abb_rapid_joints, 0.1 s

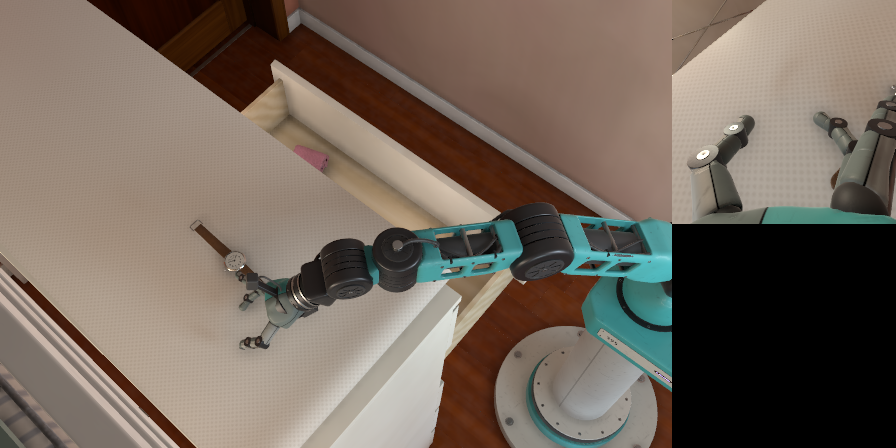R joints 36 51 38 2 39 97, 661 -484 486, 62 -49 -61, -68 -73 -10, 55, tips 0 -36 122, 19 84 111, 0 34 123, -19 85 110. Camera 843 -9 1663, -31 -36 -88, -67 74 -7
MoveAbsJ [36.4,50.7,37.8,2.0,39.4,97.2], vmax, fine, tool0;
g_MoveTo 54.5;
Set_thumb [0.0,-35.5,121.6];
Set_index [19.3,83.9,110.5];
Set_middle [0.0,33.8,122.9];
Set_ring [-19.3,85.0,109.6];

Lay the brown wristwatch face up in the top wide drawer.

MoveAbsJ [36.5,46.3,46.9,1.6,35.1,97.9], vmax, fine, tool0;
Set_thumb [0.0,-34.4,121.6];
Set_index [19.3,87.1,107.4];
Set_middle [0.0,34.2,122.9];
Set_ring [-19.3,87.6,105.9];
